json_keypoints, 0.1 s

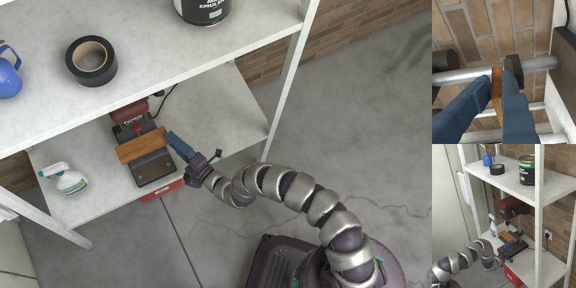R 726 -324 648, 90 -43 0, 0 0 -100, 18. Camera 367 215 2319, 10 -32 -94, -95 -32 1
{"arm": {"points": [617.6, -273.1, 648.5, 726.1, -324.4, 667.2, 726.0, -324.4, 629.1]}}

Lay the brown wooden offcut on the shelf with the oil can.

{"arm": {"points": [617.1, -273.0, 649.1, 725.6, -324.3, 658.5, 725.5, -324.3, 638.5]}}
